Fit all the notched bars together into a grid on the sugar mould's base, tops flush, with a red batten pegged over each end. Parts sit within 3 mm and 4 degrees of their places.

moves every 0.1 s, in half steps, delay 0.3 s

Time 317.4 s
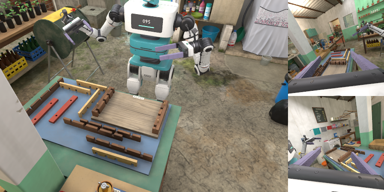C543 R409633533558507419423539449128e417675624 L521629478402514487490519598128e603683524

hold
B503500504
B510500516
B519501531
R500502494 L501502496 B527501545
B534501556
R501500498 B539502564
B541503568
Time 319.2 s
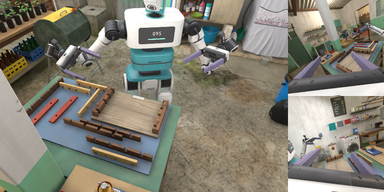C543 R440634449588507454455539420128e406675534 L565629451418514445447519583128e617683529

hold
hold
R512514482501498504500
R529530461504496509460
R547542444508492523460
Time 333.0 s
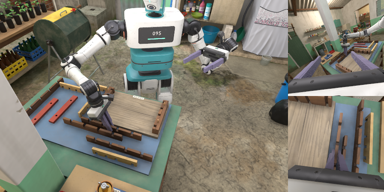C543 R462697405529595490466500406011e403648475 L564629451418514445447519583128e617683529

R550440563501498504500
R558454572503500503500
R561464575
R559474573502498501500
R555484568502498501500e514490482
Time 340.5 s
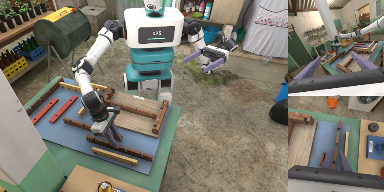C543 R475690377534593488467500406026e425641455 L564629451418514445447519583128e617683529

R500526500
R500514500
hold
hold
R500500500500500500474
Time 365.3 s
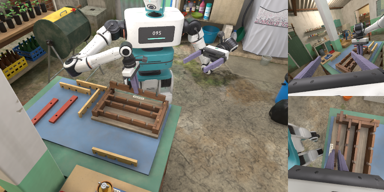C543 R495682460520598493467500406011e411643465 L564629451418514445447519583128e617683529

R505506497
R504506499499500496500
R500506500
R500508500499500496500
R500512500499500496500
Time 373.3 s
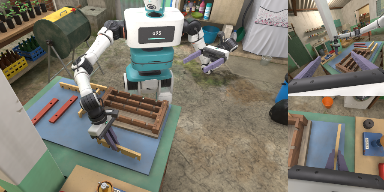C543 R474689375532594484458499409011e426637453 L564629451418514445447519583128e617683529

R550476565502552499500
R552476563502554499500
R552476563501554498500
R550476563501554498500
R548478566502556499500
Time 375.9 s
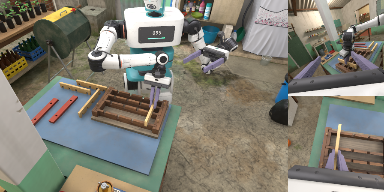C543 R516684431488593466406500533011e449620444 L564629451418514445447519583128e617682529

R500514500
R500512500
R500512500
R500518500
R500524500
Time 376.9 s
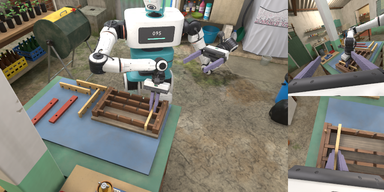C543 R516693431488594467406500533011e449624444 L564629451418514445447519583128e617683529

hold
R500500500
hold
hold
hold
R500500500500500500510
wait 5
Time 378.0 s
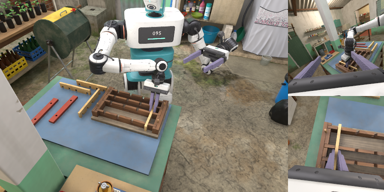C543 R516694431488594467405500533014e449624445 L564629451418514445447519583128e617683529

R500478500
R500454500
R500436500
R500430500
R500438500e498450501
R500454500e501448502
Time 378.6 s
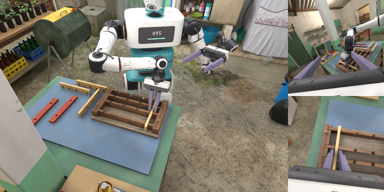C543 R516688431489594467405500533021e449621444 L564629451418514445447519583128e617683529

R500474500e501468502
hold
hold
hold
B500500499
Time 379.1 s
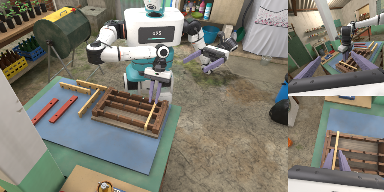C543 R516674431489594467405500533021e449610445 L564629451418514445447519583128e617683529

B500500493
B500500480
R498500499 B500500466
R496500499 L498500499 B500500453
B500500443
L498500501 B500500435
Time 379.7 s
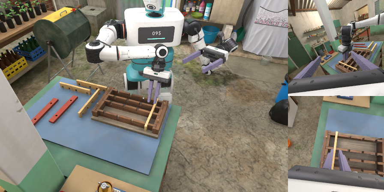C543 R513674431487594467406500535021e446610446 L562629450416514447450519584128e617683526

R498500501500502500500 L498500501 B500500430
B500500428
B500500429
B500500433
B500500440
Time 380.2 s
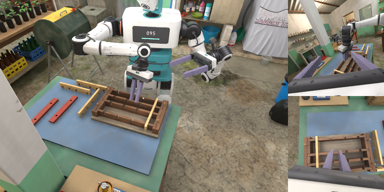C543 R491674434481594470415500553021e426610464 L542629442408514465467519593128e610683504

B500500449
R502500499 B500500460
L502500499 B500500473
R502500499 B500500488
R502500499 L504500499
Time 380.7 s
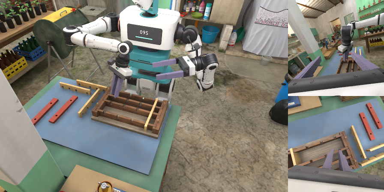C543 R463674444474594476432500573021e410610489 L515629439402514489492519598128e598683481

hold
R502500499500498500500
hold
hold
hold
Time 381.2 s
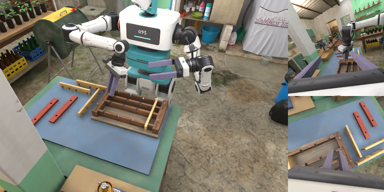C543 R457674447473594478437500578021e407610494 L509629439401514496499519598128e595683478

R480504501500494500500
R459510502502486499505
R445514504501472498500
R440516501501460498500
R435518503503456497500
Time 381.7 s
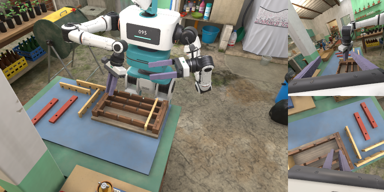C543 R454675448474594477434500575021e406610495 L509629439401514496498519598128e595683478

R429520504503456497500
R421524504504460499500
R421526504504468499500
R435530505502480499500
R455532504
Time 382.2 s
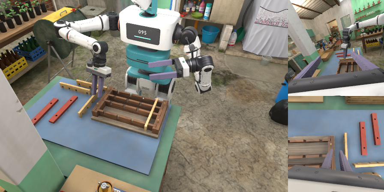C543 R436680448486595472411500545026e389614513 L509629439401514496499519598128e595683478

R478532502
R494528500
R500516500
R500506500
hold
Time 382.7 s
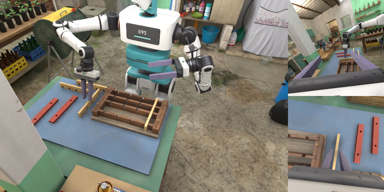C543 R423688449490595471406500534026e382619526 L509629439401514496499519598128e595683478

hold
R501510502
R499520504
R499530502e500504500
R500534500
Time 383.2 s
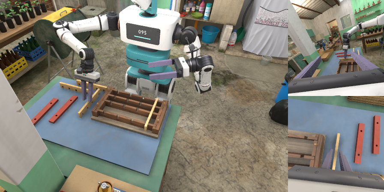C543 R423690449489595471406500534026e382620526 L509629439401514496499519598128e595683478

R502530499
R500524500
R500514500
hold
hold
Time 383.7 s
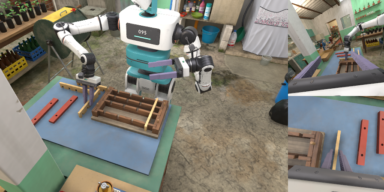C543 R423698450489595471406500534026e383622526 L509629439401514496498519598128e595683478

R500500500500500500474
hold
hold
hold
hold
hold
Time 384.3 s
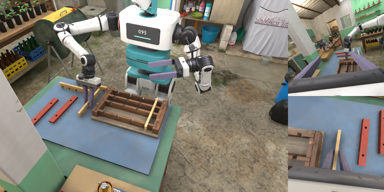C543 R423699450490595471406500534014e383623526 L509629439401514496499519598128e595683478

R500476500
R500452500
R502436499500492500500
R504432499500482500500
R508442498500466500500
R512460499500452500500
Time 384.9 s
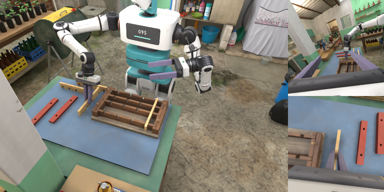C543 R423694450490595471406500534011e382621526 L509629439401514496499519598128e595683478

R516472498500444500500
R518476499500442500500
R518480499499440498500e496490509 Le502500499
R521484501499440498500
R523486502500442500500
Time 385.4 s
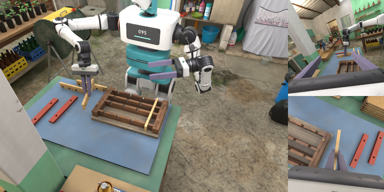C543 R426681449500595469400500499011e381616530 L509629439401514496499519598128e595683478

R525488502500440500500
R525490502500440500500
R525490502500440500500
R526494504500440500500
R526496504500440500500
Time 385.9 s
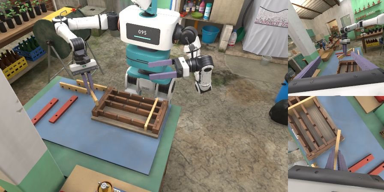C543 R432676450518595474417501445011e381615531 L509629439401514496499519598128e595683478

R526496504500440500500
R526498504500442500500
R526500504498442501500e517496464
R524500504498440501500
R522500505500440500500
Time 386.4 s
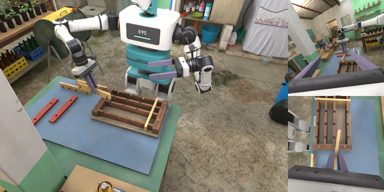C543 R439674451529595488460501408011e383616524 L509629439401514496498519598128e595683478

R522502505500440500500
R521502503500440500500
R521502503501442502500
R522502505499442502500
R522502505498440501500
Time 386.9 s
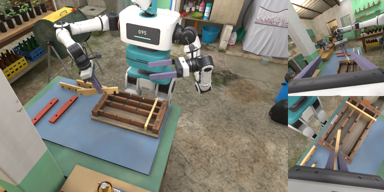C543 R446674452531595506517500401011e389617514 L509629439401514496498519598128e595683477

R519502503500440500500
R519504501500442500500
R523506502500442500500
R525508502500444500500
R529512501500454500500
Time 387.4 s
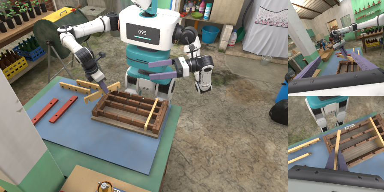C543 R452675453523595521568500426011e397617502 L509629439401514496498519598128e595683477

R529516499500466500500
R518526499498482501500e515504488
R508532500
R502522499499500498500
hold
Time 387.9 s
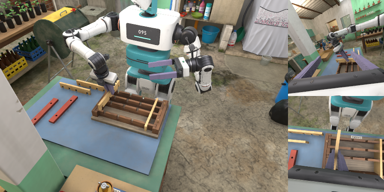C543 R459678453511595529594500465011e407618493 L509629439401514496498519598128e595683477

R500500500500500500500
hold
hold
hold
R498504501
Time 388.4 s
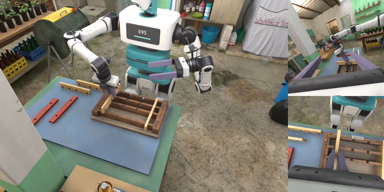C543 R460683453510595529595500467011e408620493 L509629439401514496499519598128e595683478

R498508501
R498512501
R500514500498500501500
R500520500
R500522500
R500518500
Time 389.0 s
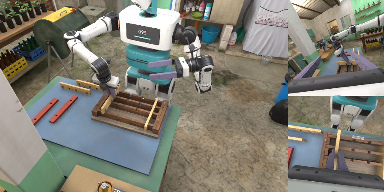C543 R460684453510595529595500468011e407621493 L509629439401514496499519598128e595683478

R500514500
R500512500
R500512500
R500514500
R500518500
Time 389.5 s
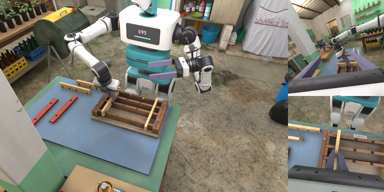C543 R460689453510595529595500468011e407623493 L509629439401514496499519598128e595683478

R500518500
R500514500
R500508500
hold
hold
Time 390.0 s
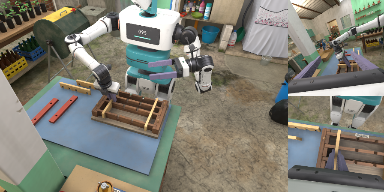C543 R460694453510595529595500468011e408625493 L509629439401514496499519598128e595683478

hold
R500506500
R500508500
R500500500
hold
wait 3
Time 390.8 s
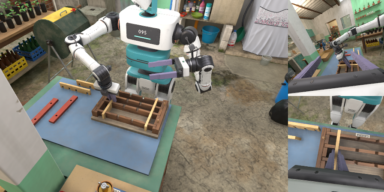C543 R460694453510595529595500468011e408626493 L509629439401514496499519598128e595683478

hold
R500500500500500500510
hold
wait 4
R499476498 L523498494502494493500
R498450501 L550498487505486486500
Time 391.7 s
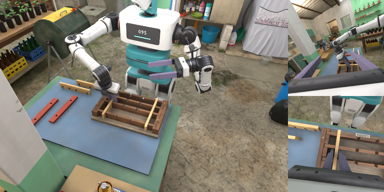C543 R460694453510595529595500468021e408626493 L509629439401514496499519598128e595683478

R493444504500502500500 L578498482507478480500
R484452510500506500505 L597496476510472475500
R462466522500520500500 L608494471514468474500
R444478531502536499500 L615494472518466473500
R438490533502548499500 L617494473520466472500
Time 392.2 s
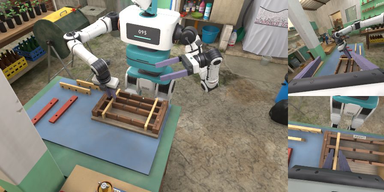C543 R459685453510595528594500466021e407622494 L522628435405526484488515598128e603678477

R442496532500554500500 L619494473520466474500e563432504
R444500531500556500500 L615494474521468478500e562430517
R444502531502558499500 L604494479522472480500e560428523
R444504529502558499500 L580494483517478485500e542444518
R444504529502556499500 L555496488511484489500e526462512
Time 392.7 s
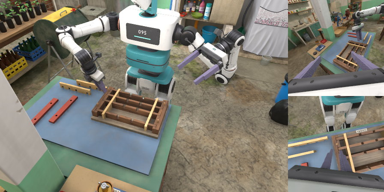C543 R444680462521595522573499432026e392620509 L554627428423552463460505591128e622662477

R442504530502556499500 L529500492507490494500e512478505
R441504528500556500500 Le505492505
R441504528500556500500
R441506528500556500500
R437508529500556500500
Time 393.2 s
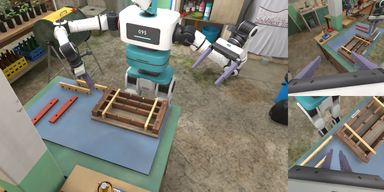C543 R428681470530595508526500403026e380620532 L570625425435564459446499584128e631649481

R434510532500552500500
R438514531502538499500
R446520529502522501500
R467530517501510502500 L500500500
R489532505
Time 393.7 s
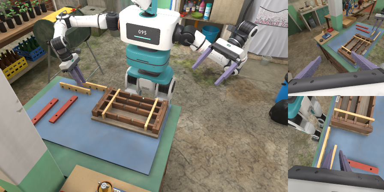C543 R410684478530595492474500403026e377620556 L570626425435564459446500584128e632649482

R498520501
hold
hold
R500500500
hold
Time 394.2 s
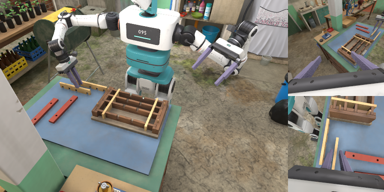C543 R404690481529595490467500405026e377621563 L570626425435564459446500584128e632649482

hold
R501510502
R501520502
R501530502
R501536502
R500534500
R500526500
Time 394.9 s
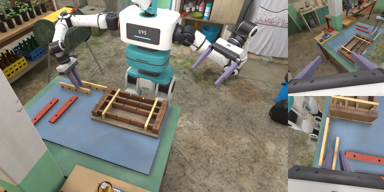C543 R404693482529595490468500405026e377621563 L570625425435564459446500584128e632649482

R500512500
R500504500
hold
R500500500499500498474
hold
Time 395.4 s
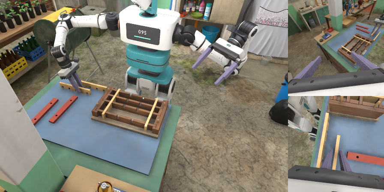C543 R404699482529595490468500405026e378623562 L570625425435564459446500584128e632649482

hold
hold
hold
hold
hold
hold
